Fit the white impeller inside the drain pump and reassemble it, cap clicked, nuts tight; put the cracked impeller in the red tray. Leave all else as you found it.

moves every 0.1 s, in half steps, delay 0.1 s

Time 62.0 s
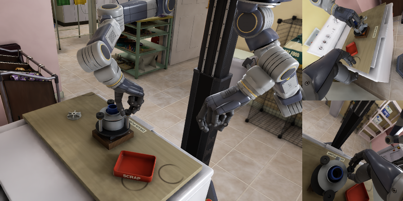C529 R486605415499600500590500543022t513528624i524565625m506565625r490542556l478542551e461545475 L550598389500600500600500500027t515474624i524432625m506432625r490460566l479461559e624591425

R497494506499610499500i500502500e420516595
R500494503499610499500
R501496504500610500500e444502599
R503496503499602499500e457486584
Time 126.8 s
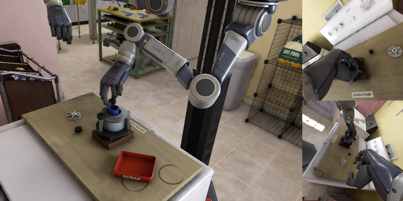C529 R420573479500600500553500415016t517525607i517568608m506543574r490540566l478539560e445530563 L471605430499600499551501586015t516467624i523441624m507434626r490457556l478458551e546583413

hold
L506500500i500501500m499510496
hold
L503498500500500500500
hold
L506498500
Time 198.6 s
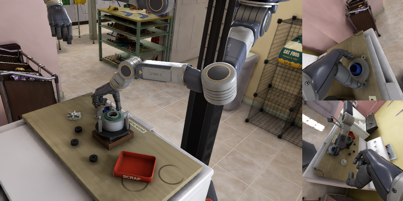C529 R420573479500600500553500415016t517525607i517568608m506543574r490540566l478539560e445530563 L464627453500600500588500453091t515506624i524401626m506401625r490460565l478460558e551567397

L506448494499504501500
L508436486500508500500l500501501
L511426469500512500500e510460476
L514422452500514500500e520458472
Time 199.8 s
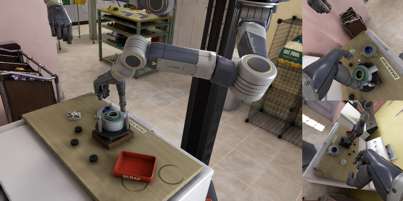C529 R420573479500600500553500415016t517525607i517568608m506543574r490540566l478539560e445530563 L473603418500600501573501431091t515506624i524401626m506401625r490460566l478461560e567557386

L504520496
L503506500499502501500
hold
hold
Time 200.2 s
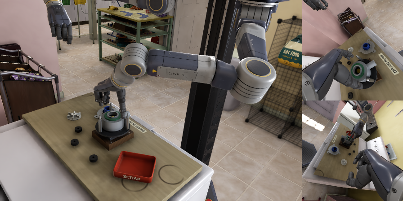C529 R420573479500600500553500415016t517525607i517568608m506543574r490540566l478539560e445530563 L474606417499600500572500430091t515506624i524401626m506401625r490460566l478461560e567559386

hold
hold
L503510500
L503522500
L503528500
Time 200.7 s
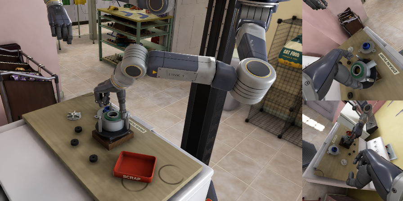C529 R420573479500600500553500415016t517525607i517568608m506543574r490540566l478539560e445530563 L474608417499600500572500430091t515506624i524401626m506401625r490460566l478461560e567560387

L504528501
L504526501
L503522500
hold
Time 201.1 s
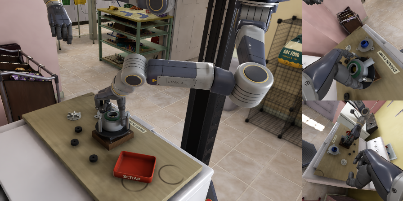C529 R420573479500600500553500415016t517525607i517568608m506543574r490540566l478539560e445530563 L474614417500600500572500430091t515506624i524401626m506401625r490460566l478461560e567563388

L503502500
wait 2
Lt500496500i500503500m500504500
Lt500488500i500511500m500512500
Lt500488500m500512500
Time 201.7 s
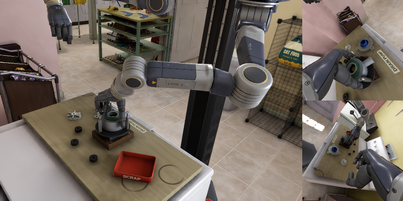C529 R420573479500600500553500415016t517525607i517568608m506543574r490540566l478539560e445530563 L474614417499600500572500430085t515503625i524403626m506403625r490460566l478461560e567564388

Lt500490500i500509500m500505500
Lt500502500i500503500
Lt500497500i499500500m500502500
Lt500490500i499502500m500505499r500500498l501499498
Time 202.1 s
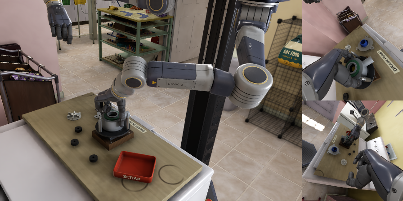C529 R420573479500600500553500415016t517525607i517568608m506543574r490540566l478539560e445530563 L474614417499600500572500430072t515498624i524411626m506411625r490460566l478461560e567564388

Lt501483500i499504500m500507499r500500497
Li500506500m500507499r500500497l501500497
Lt500484500i500507500m500508499r500500497l500500498
Lr500500497l500500498
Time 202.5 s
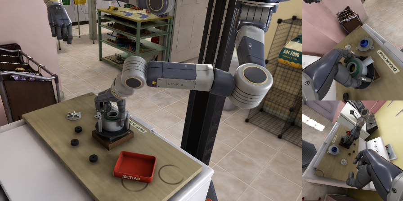C529 R420573479500600500553500415016t517525607i517568608m506543574r490540566l478539560e445530563 L474614417500600500572500430069t515495624i524412626m506412625r490460563l479461557e567564388

Lr500500497l500500498
Lr500500497l501499498
hold
Li499506500r500499497l500499498
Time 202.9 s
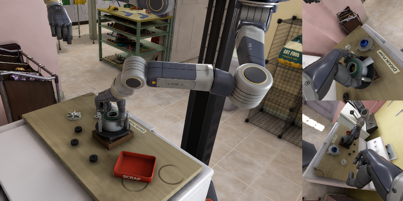C529 R420573479500600500553500415016t517525607i517568608m506543574r490540566l478539560e445530563 L474614417500600500572500430069t515496624i524412626m506412625r490460559l479460554e567563388

Re496510493
Re493532493
Re496552490 Lr499499499l500499498
Re496550487
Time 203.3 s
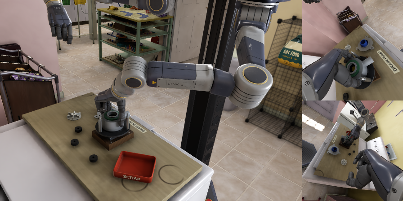C529 R420573479500600500553500415016t517525607i517569608m506543574r490540566l478539560e445536562 L474614417499600500572500430069t515496624i524412626m506412625r490459557l479459552e567563388

R507502496500504500500e497550486 L503494500
R518508484500514500500e501544490 L503476500r500499499e496484493
R530514470500524500500e504530499 L503460500e494474492
R537520460500532500500e506516506 L504452501
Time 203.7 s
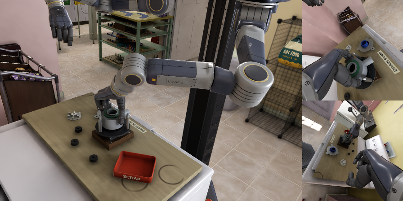C529 R423575476501600500544500410016t517525607i517569608m506543574r490540566l478539560e445545562 L473610417500600500572500430069t515496625i524412626m506412625r490458556l478458551e567560387

R544524456500534500500 L504448501
R545524455500536500500 L504448501
R544524453499536501500 L506446500
R544526453499536501500 L514444497
